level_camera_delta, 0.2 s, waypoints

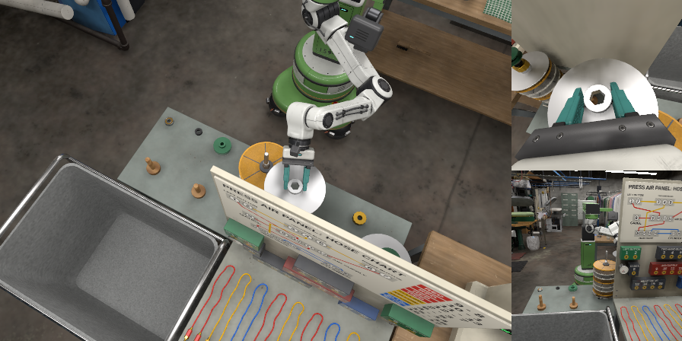R 110 1144 403, -7 62 -79, -100 0 8, 49. Base. Camera 1548, -1 93 37, 100 1 0

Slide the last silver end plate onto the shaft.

R471471536500500500490 B500500500
